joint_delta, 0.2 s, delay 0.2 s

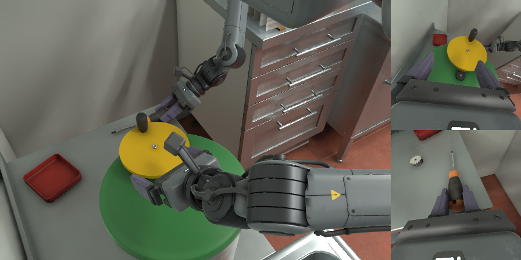R joints -50 12 -24 90 40 14 -156, 149 -262 22, 82 -21 -53, -25 -97 0, 32. L joints 34 63 -48 116 -51 19 -136, 400 128 351, 1 -86 -52, -100 -2 0, 94. Torso joints 472. Base. Camera 619 501 920, -42 -53 -74, -78 62 0

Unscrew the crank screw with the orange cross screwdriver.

R500500500499501502500521 B500500500
